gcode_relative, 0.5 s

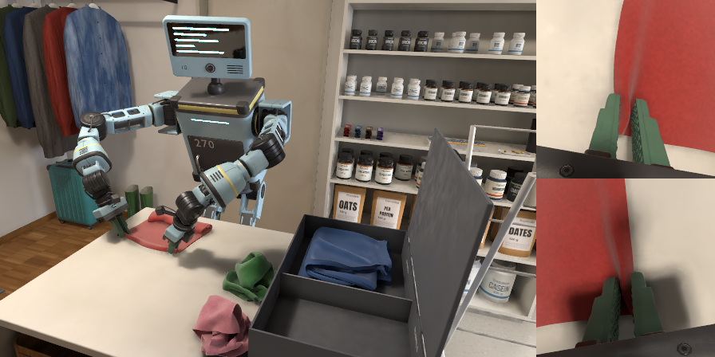R 533 -163 817, -2 44 -90, 99 -13 -8, 13. L 558 57 818, -13 -43 -89, -99 12 8, 13. Base. Camera 1453 667 1467, -90 -28 -35, -31 95 4

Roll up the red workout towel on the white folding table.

T1 G91 G1 X-6.2 Y0.0 Z0.4 A0.0 B0.0 C0.0 S8.6
T2 G91 G1 X-6.0 Y0.9 Z-1.3 A0.2 B0.0 C0.0 S3.0
